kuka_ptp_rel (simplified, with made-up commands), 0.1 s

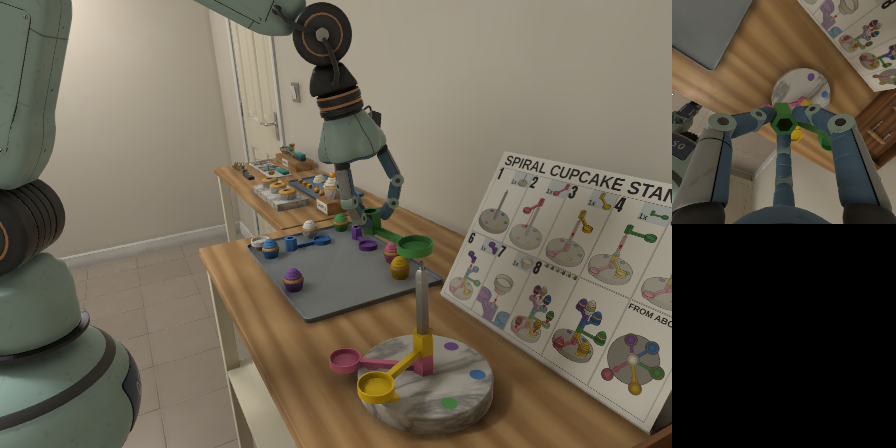R joints 22 11 105 4 48 59, 460 -177 1121, 19 -5 -98, 12 -99 7, 22, tips 0 -21 146, 17 9 146, -15 8 146. Torso joints 314. Base. Camera 140 -759 1344, 39 86 -33, 90 -44 -8

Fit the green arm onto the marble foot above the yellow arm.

PTP_REL {A1 2.31, A2 1.56, A3 -2.23, A4 -0.20, A5 0.91, A6 1.68}
GRIP(7.5)
